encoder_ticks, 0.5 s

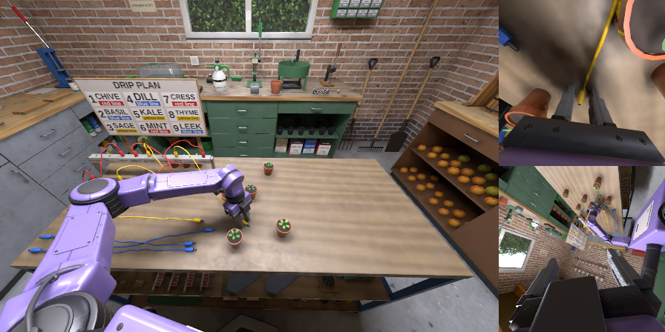R joints 152 83 94 88 98 131 -97, 310 -367 561, 37 78 -51, -89 14 -44, 94. L joints 81 50 87 108 68 88 94, 450 130 15, -11 -24 -97, 90 -44 1, 29. Torso joints 705. Base. Head 15 42. Camera 130 21 608, 72 19 -67, 26 -97 0
3782,2993,3118,3053,3161,3538,942,94,2967,2613,3038,3274,2825,3052,3119,29,705,0,0,2048,2220,2527

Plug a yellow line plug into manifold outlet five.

3781,2992,3117,3052,3161,3538,941,94,2967,2611,3037,3273,2825,3051,3119,0,705,0,0,2048,2219,2526
